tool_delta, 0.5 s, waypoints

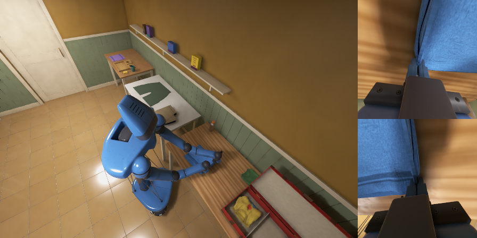R 302 1537 661, 1 99 13, 61 10 -78, 7. L 454 1535 778, 10 98 20, -61 -10 79, 8. Base. Camera 2364, 2 73 68, 100 -3 0

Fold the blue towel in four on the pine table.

R504468455499503500497 L491534458509501498497 B500500500
